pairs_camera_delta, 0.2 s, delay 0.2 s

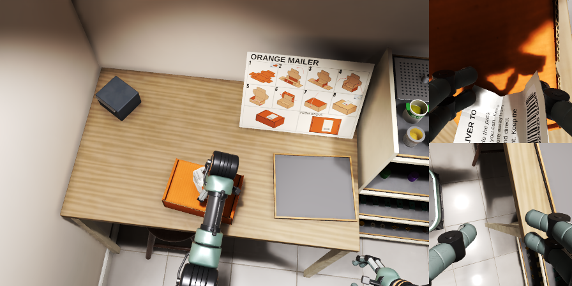R 393 362 1140, -32 5 95, 26 -96 14, 44, tips 0 -31 146, 12 30 146, -12 30 147. L -18 146 1341, -18 37 91, -55 73 -40, 49, tips 0 37 146, 12 -29 146, -12 -30 146. Base. Camera 1398, 0 -42 -91

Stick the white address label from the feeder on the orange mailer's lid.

R: position x=+0 y=+0 z=+0 grip=-1 thumb thumb_x=+0 thumb_y=+0 thumb_z=+0 index index_x=+0 index_y=+0 index_z=+0 middle middle_x=+0 middle_y=+0 middle_z=+0 | L: position x=+3 y=-1 z=-11 rotation rx=-0.1 ry=+1.6 rz=-2.4 grip=-6 thumb thumb_x=+0 thumb_y=-5 thumb_z=-1 index index_x=+0 index_y=+3 index_z=+0 middle middle_x=+0 middle_y=+4 middle_z=+0 | base forward=+0 left=+0 turn_left=+0.0
